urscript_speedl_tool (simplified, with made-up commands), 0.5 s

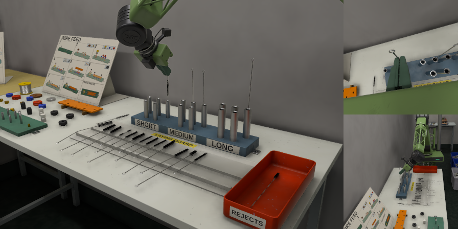R -12 239 1088, 42 71 57, 80 1 -60, 0. Base. Camera 1206, 0 33 94, 100 1 0

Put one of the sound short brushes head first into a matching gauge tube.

speedl(in_tool([-0.031, -0.001, 0.030, 0.00, 0.00, 0.00]), a=5)
rq_move(255)
set_base([0.000, 0.000, 0.000])
